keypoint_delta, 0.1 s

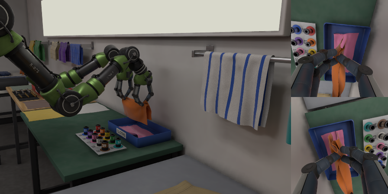R -10 295 1234, 0 100 0, -89 0 -45, 0, tips 0 -7 143, 12 10 144, -12 9 145. L -106 296 1384, -1 100 0, 84 0 54, 0, tips 0 2 145, 12 -13 144, -12 -9 148. Base. Camera 487, 0 21 98, 100 0 0

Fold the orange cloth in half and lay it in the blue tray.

R499500504499500498499500498t500518490i500486494m500484493 L499500504499501498499501498t500476484i500510496m500523488 B500501500
